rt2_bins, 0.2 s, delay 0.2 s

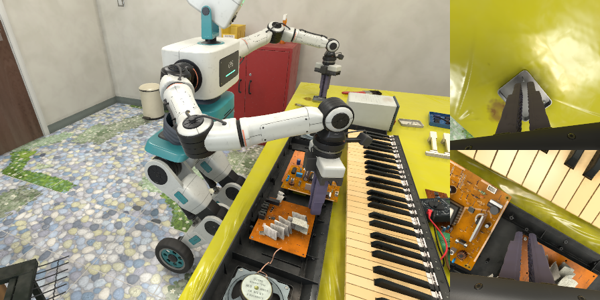R 527 -389 36, 0 0 -100, 32 -95 0, 11. L 480 587 31, 0 0 -100, 86 -51 0, 10. Base. Camera 506 -974 516, -32 81 -50, 93 36 0

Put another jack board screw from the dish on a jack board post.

0 128 128 128 128 128 128 233 128 129 125 128 128 128 235 128 128 128
